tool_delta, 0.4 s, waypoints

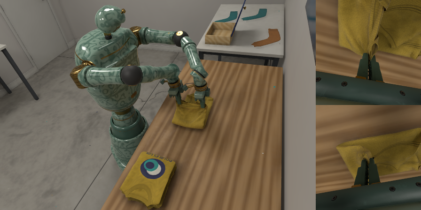R 23 835 945, 16 98 -8, 40 1 92, 4. L 153 833 893, 10 99 -5, 39 1 92, 4. Base. Camera 947, -9 66 74, 99 13 0

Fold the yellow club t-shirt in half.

R499500501499500500496 L500500500499500500496 B491582500
